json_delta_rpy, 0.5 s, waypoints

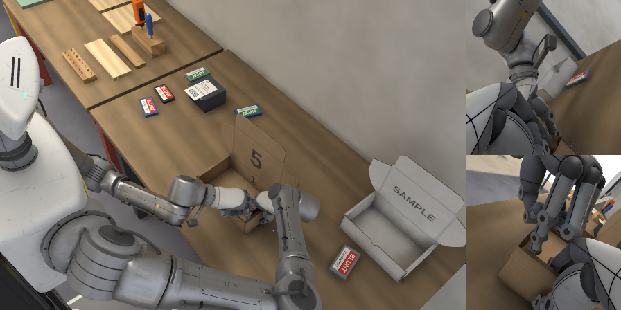R 571 -139 29, -1 7 -100, -12 99 7, 4, tips 17 43 133, 25 64 136, 6 64 135, -11 64 130. L 516 -127 86, 38 -16 -91, -72 56 -40, 0, tips 22 -47 87, 18 -54 135, 7 -47 80, -11 -43 71. Base. Camera 61 -603 1176, 41 49 -77, 79 -61 3

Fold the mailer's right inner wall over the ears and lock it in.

{"right": {"position": {"x": 0.6, "y": -0.7, "z": 0.3}, "rotation": {"roll": 0.0, "pitch": 0.2, "yaw": 0.1}, "grip": 0.07, "thumb": {"thumb_x": 0.1, "thumb_y": -1.8, "thumb_z": -0.2}, "index": {"index_x": 0.6, "index_y": 2.2, "index_z": 0.3}, "middle": {"middle_x": 0.1, "middle_y": 1.6, "middle_z": -0.1}, "ring": {"ring_x": 0.0, "ring_y": 1.1, "ring_z": 0.0}}, "left": {"position": {"x": -7.3, "y": 36.8, "z": 37.9}, "rotation": {"roll": 3.5, "pitch": 4.5, "yaw": -2.7}, "thumb": {"thumb_x": 0.5, "thumb_y": 0.0, "thumb_z": 0.0}, "index": {"index_x": 1.0, "index_y": 4.0, "index_z": -1.0}, "middle": {"middle_x": -0.3, "middle_y": -0.4, "middle_z": 0.4}, "ring": {"ring_x": 0.0, "ring_y": 0.0, "ring_z": -0.1}}, "base": {"forward": 0.0, "left": 0.1, "turn_left": 0.0}}
